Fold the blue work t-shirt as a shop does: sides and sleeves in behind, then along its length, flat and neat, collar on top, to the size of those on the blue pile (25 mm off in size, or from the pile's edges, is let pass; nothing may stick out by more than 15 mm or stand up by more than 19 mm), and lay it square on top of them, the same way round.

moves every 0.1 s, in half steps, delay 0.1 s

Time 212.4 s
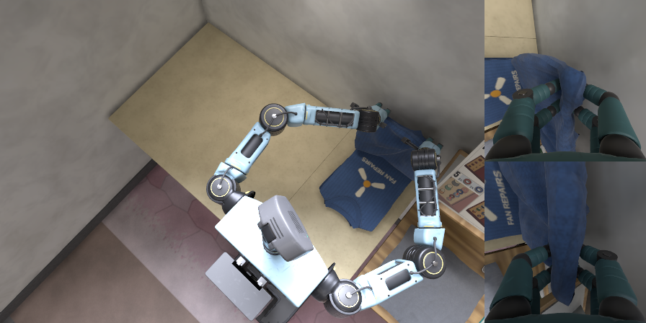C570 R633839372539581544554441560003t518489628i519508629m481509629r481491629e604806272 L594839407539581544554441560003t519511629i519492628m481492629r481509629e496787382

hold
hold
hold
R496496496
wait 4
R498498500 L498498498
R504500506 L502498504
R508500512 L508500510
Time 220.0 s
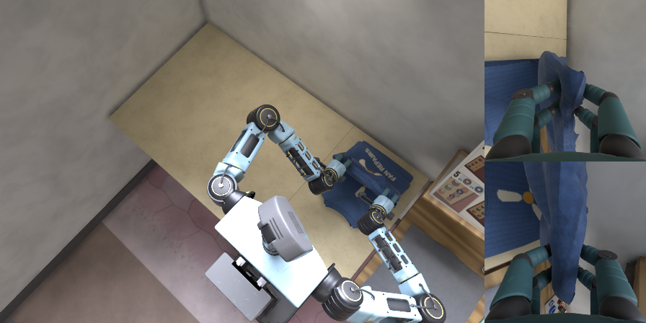C570 R603870338550565557543424549003t518490628i519509629m481509629r481491629e604822237 L564870373550566556543425549003t519511629i519492628m481492629r481509629e487798388

R482534476504500498500 L482536476
R482538476504500498500 L480540476504500498500
R480542474504500498500 L480542474
R480544474 L480544474502500498500
R480546476502500498500 L480546474502500498500
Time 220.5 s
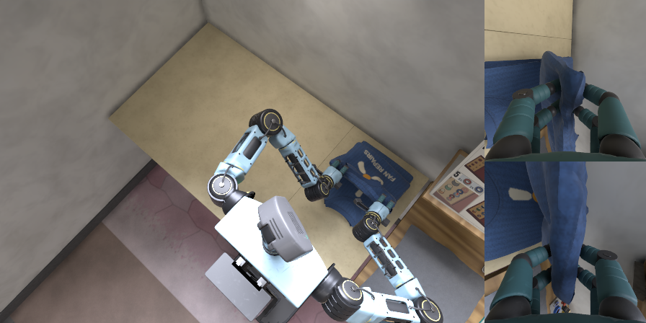C570 R600877334551564558542423548003t518490628i519509629m481509629r481491629e602825234 L561877369551564558542423548003t519512629i519492628m481492629r481509629e490803386

R482548476502500498500 L480548476502500498500
R482550478 L480550476502500498500i500537471
R484550478502500498500e490514496 L482552478502500498500
R484552478e490514496 L484552478502500498500
R484554480502500498500e490516498 L484554480502500498500
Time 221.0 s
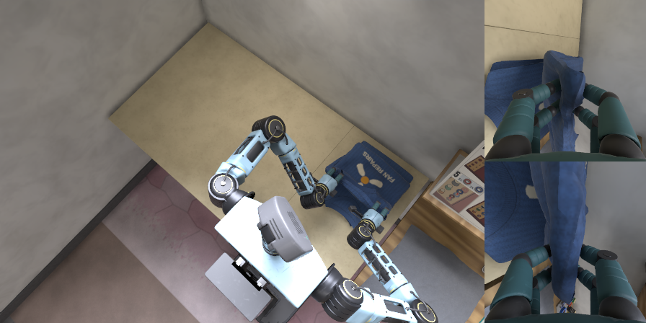C570 R597886329552563558541422547003t518490628i519509629m481509629r481491629e600828232 L558886364551563559541422547003t519512629i519492628m481492629r481509629e492810383

R484554480 L484554480
R486552482 L484552482
R486552482 L486552482e500544482
R488554484 L488552484e492552482
R488554486 L486554486e490550482
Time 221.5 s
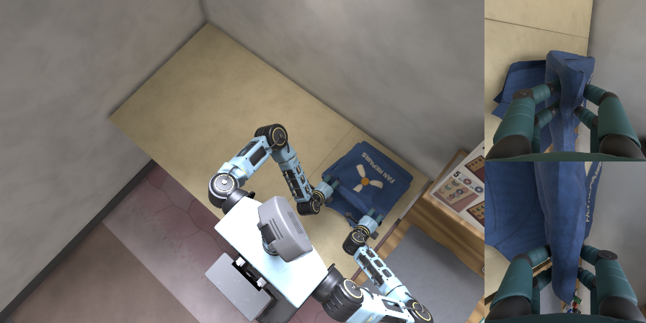C570 R595897326552562559541421546003t518490628i519509629m481509629r481491629e598832232 L555897361552562559540421546003t519512629i519492628m481492629r481509629e493818380

R490550488 L488550488e492544482
R490544490 L490544490e488542484
R492534492 L492536492e484538488
R494526494 L494526494e484532490
R496516496 L496516498
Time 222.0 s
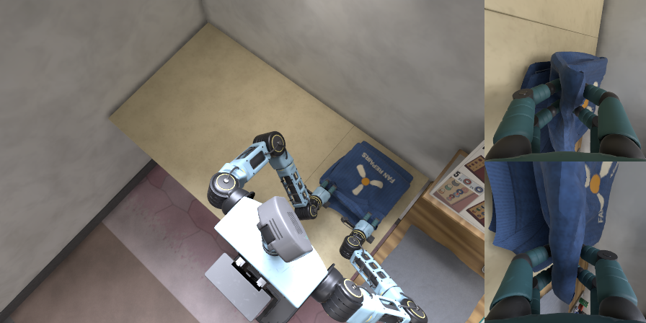C570 R593907324552562559541421546003t518490628i519509629m481509629r481491629e595836232 L554907358552562559541421547003t519512629i519492628m481492629r481509629e491827376

hold
hold
hold
L498500500
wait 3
R500500500
R500500502
hold
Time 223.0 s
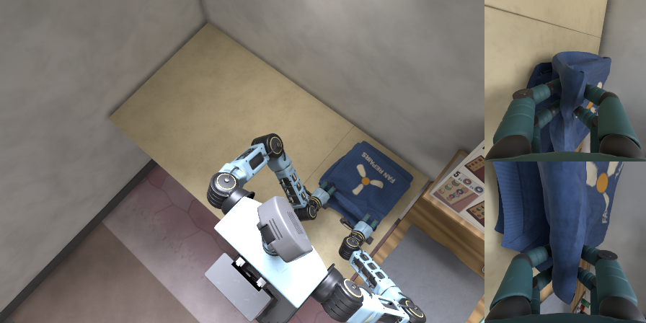C570 R593909323552562559541421546003t518490628i519509629m481509629r481491629e595836233 L553909358552562559541421547003t519512629i519492628m481492629r481509629e490830376

hold
hold
R500498500500498500500i500463470m500463470r500537471 Li500536472m500536471r500462470
R498498500498498502500t501512494i500476484m500476484r500524485 L498498500498500502500t500487493i500523486m500523485r500475484
Rt501485504i500509501m500509501r500490502 Lt500514502i500489502m500490501r500509501
R498498500496500504500t501465503i500536502m500536502r500464503 L498498500496500504500t500534502i500463503m500463502r500535502
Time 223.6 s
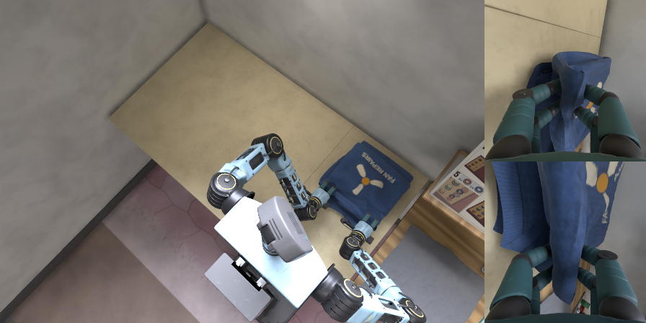C570 R593909323552562559541422547003t518490628i519509629m481509629r481491629e595836233 L553909358552562559541421547003t519512629i519492628m481492629r481509629e490829376

R498498500494500504500t500461502i500542501m500540500r500459501 L498498500494500506500t500537501i500457502m500458501r500541501
R498496498494500506500t500467499i500537500m500538499r500461499 L498498498492500506500t500529500i500463501m500463500r500538500
R496496498492500508500t500480498i500517499m500517499r500481498 L496496498492500506500t500511500i500482499m500476498r500518499
R496498496490500508500t500486498m500505500r500489499 L496498496490500508500t500502500i500490499m500482498r500505499
R496500496488500510500m500498500r500494499 L496498496488500510500t500498500i500493499m500484498r500499500
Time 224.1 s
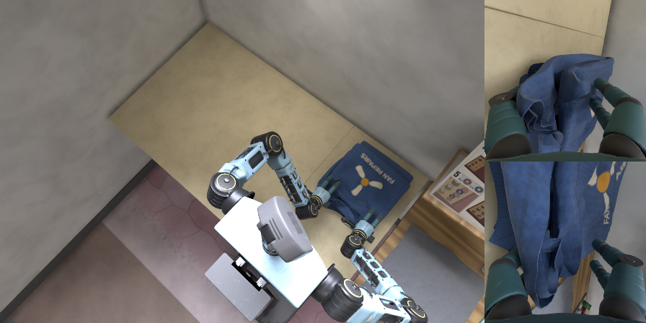C570 R593908324549566557543425550081t519451631i519548631m481550631r481452631e596835233 L553908358549566557543425550079t519550631i519454631m481457631r481549631e489828377

R496500496486500512500t500493498i500499500m500498500 L496498498486500512500
R496498496484500512500t500504501i500492501m500492501r500507501 L496496498486500512500
R494498494484500514500t500514501i500481500m500483500r500520500 L496496496486500514500m500493499
R494498494484500512500t500520500i500473498m500474498r500530498 L496496496486500514500i500499500m500495499
R496496496484500512500t500514499i500481498m500482498r500521498 L496496496484500514500i500502500
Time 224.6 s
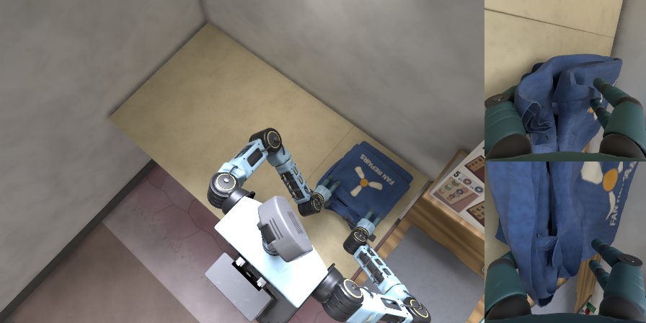C570 R592908323544574551549433556074t519453631i519543632m481543632r481456631e597833233 L553908357544574551549433556083t519548631i519449630m481447630r481548631e488826379

R496496496484500512500t500509499i500492499m500492499r500509499 L494498496484500512500i500503501m500498500
R496496498486500514500i500503501m500503501r500498501 L494498498484500512500m500499500
R496498498486500514500t500503501i500503501m500503501r500497501 L496498498486500512500i500503500m500501500
R496498498486500512500 L496496498486500512500m500502500
R496496498484500512500 L496498496486500512500i500501500m500503501
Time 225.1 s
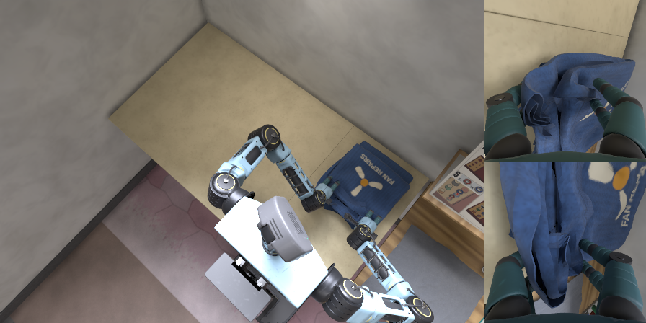C570 R592908322537582543554443562044t519468630i519528631m481529631r481473631e599831235 L552908357537583543554444562081t519548631i519451631m481446630r481548631e487823381

R494496496484500512500t500501500e510488516 L496498496486500512500m500504501
R496496498486500512500t500501500i500499500m500499500r500501500 L496498496486500512500m500504501
R496498496488500512500 L496496498486500510500m500504500
R496498496488500510500 L498496498488500510500
R494498496488500510500t500501500 L498498496488500510500
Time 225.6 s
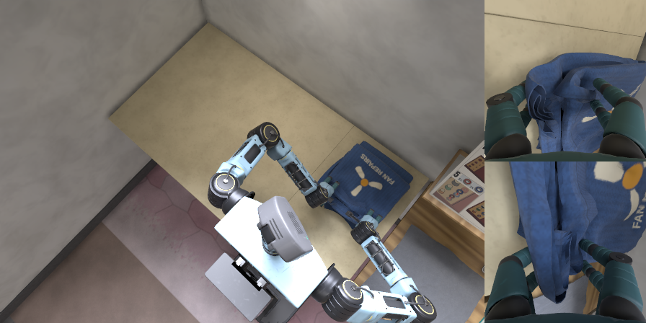C570 R591908321530589534558454567042t519470631i519528631m481529631r481473631e600829237 L551908356530589535558454567080t519548631i519452631m481450631r481548631e487821382

R494498498490500508500i500499500r500501500 L496498496490500508500
R496498498490500508500 L496498496490500508500
R496498498492500508500t500501500m500499500 L496498498492500506500
R496498496492500506500 L496498498492500506500
Ri500499500r500501500 L496500498
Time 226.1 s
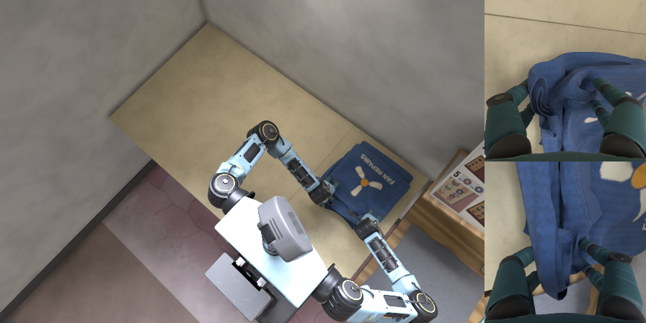C570 R590908321524593528561463570041t519471631i519527631m481528631r481473631e601828239 L551908355524593528561463570080t519548631i519452631m481452631r481548631e486820383

R498498498496500502500t500501500m500499500
hold
Ri500499500r500501500
Rt500501500m500499500
Ri500499500
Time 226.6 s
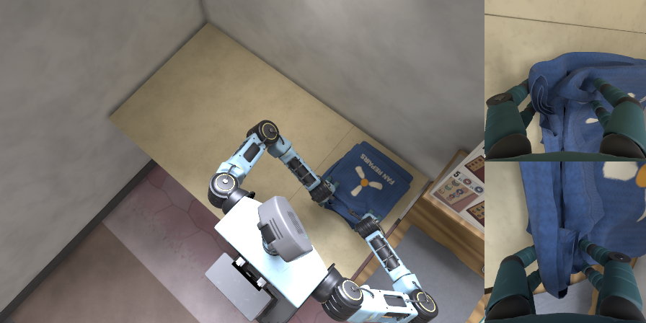C570 R590908320523594525562466571038t519472631i519526631m481527631r481474631e601828239 L551908355523594526561465571080t519548631i519452631m481452631r481548631e486820383

Rr500501500
Ri500499500m500499500 Lt500502500i500499500m500498500r500501500
Rt500496501i500504501m500504501r500496501 L498498500t500513500i500488500m500487500r500512500
R498498500t500483502i500518502m500518502r500481503 L498498500500500502500
Rt500471500i500531501m500530501r500468501 L500496500
R500496500500500502500t500472499i500531499m500530499r500469499 L500496500498500502500
R500496500498500502500
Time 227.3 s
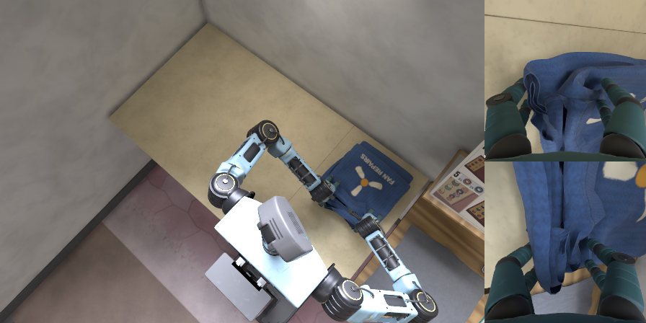C570 R590908321523594525562466571076t519452633i519544633m481545633r481455634e601828239 L551908355522594526562466571103t519560631i519441631m481441631r481559631e486820383

Rr500489498 L500498500498500502500
R498498502496500502500t500497499 L500498500498500502500
R498498502 L502498500496500502500
R500498502496500504500 L502498500496500502500
R500498502496500504500 L502498500496500502500
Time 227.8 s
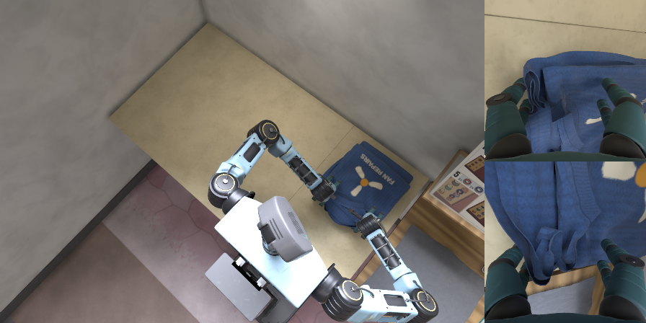C570 R591907321521595524562468572105t519439631i519560631m481560631r481440631e602828240 L551907355521595524562468572104t519561631i519440631m481440631r481560631e487820383

R500500502496500504500 L502498500494500504500
R500500502494500504500 L502498500494500506500
R500500502492500506500 L502500500492500506500
R500500502492500508500 L502500500492500506500
R500500502492500508500 L502502500492500506500
